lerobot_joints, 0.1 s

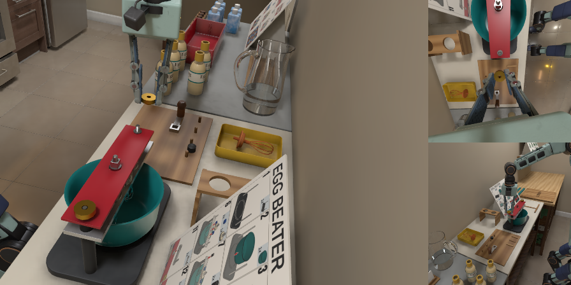R joints 9 25 34 94 -15 65 -73, 506 142 1034, 0 0 -100, -98 -21 0, 27. Torso joints 342. Base. Camera 672 -449 1380, -3 81 -59, 98 15 15
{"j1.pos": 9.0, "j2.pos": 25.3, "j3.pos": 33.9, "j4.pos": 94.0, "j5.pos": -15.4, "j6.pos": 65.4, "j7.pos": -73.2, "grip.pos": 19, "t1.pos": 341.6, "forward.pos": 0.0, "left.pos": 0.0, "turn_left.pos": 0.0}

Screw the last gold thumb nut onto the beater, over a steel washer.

{"j1.pos": 15.2, "j2.pos": 25.4, "j3.pos": 40.2, "j4.pos": 95.5, "j5.pos": -17.9, "j6.pos": 65.6, "j7.pos": -95.3, "grip.pos": 0, "t1.pos": 341.5, "forward.pos": 0.0, "left.pos": 0.0, "turn_left.pos": 0.0}
